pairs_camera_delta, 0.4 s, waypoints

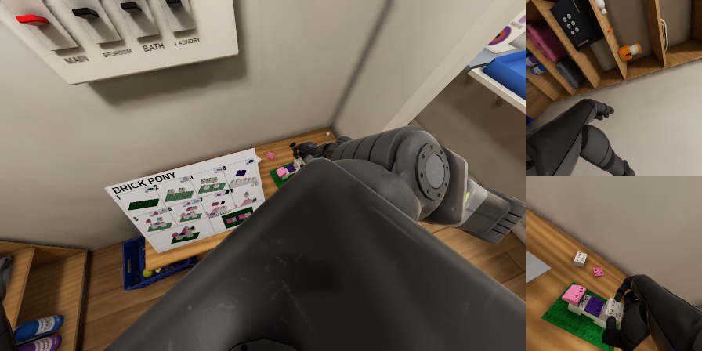R 150 -52 737, -17 52 84, -41 -81 42, 16, tips 17 25 107, 19 67 108, 7 45 63, -10 43 55, -22 42 51. L -634 75 308, -52 -81 27, 81 -57 -15, 96, tips 15 12 123, 21 -106 124, 4 -106 125, -13 -107 122, -28 -104 102. Base. Head -44 62. Camera 1437, 0 -47 -88

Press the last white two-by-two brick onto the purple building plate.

R: position x=-1 y=+5 z=+10 rotation rx=+0.8 ry=+0.8 rz=+0.8 grip=-15 thumb thumb_x=+0 thumb_y=+10 thumb_z=-4 index index_x=+2 index_y=-13 index_z=-6 middle middle_x=+0 middle_y=+0 middle_z=+0 ring ring_x=+0 ring_y=+0 ring_z=+0 little little_x=+1 little_y=+0 little_z=+1 | L: position x=+0 y=+0 z=+0 rotation rx=+0.0 ry=+0.1 rz=+0.0 | base forward=+0 left=+0 turn_left=+0.0 | head pan=+0.1 tilt=-0.1
